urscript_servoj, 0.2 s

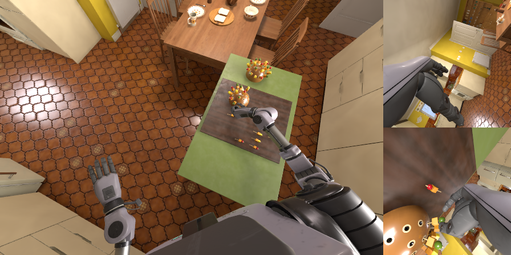R joints -14 39 103 62 -42 -134, 475 -427 92, 88 -18 -43, -8 85 -52, 14, tips 15 26 124, 22 67 125, 5 44 73, -11 40 66, -27 38 59. L joints -49 23 130 -83 -24 71, 331 315 261, 68 42 -61, -73 29 -62, 96, tips 15 12 123, 26 -105 124, 5 -106 125, -16 -106 122, -40 -102 103. Torso joints 636. Base. Camera 209 -18 840, 29 -11 -95, -35 -94 0
servoj([-0.2392, 0.6837, 1.7923, 1.0781, -0.7349, -2.3471]) # right
rq_move(218) # right
set_thumb([0.015, 0.026, 0.124]) # right
set_index([0.022, 0.067, 0.125]) # right
set_middle([0.005, 0.044, 0.073]) # right
set_ring([-0.011, 0.040, 0.066]) # right
set_little([-0.027, 0.038, 0.059]) # right
servoj([-0.8477, 0.3939, 2.2695, -1.4486, -0.4174, 1.2457]) # left
rq_move(0) # left
set_thumb([0.015, 0.012, 0.123]) # left
set_index([0.026, -0.105, 0.124]) # left
set_middle([0.005, -0.106, 0.125]) # left
set_ring([-0.016, -0.106, 0.122]) # left
set_little([-0.040, -0.102, 0.103]) # left
set_torso([0.636])
set_base([0.000, 0.000, 0.0000])

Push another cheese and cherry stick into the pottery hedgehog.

servoj([-0.2406, 0.6634, 1.8264, 1.0036, -0.7359, -2.1242]) # right
rq_move(216) # right
set_index([0.022, 0.068, 0.125]) # right
set_middle([0.005, 0.043, 0.074]) # right
servoj([-0.8469, 0.3919, 2.2693, -1.4486, -0.4161, 1.2444]) # left
set_base([0.000, 0.000, 0.0001])
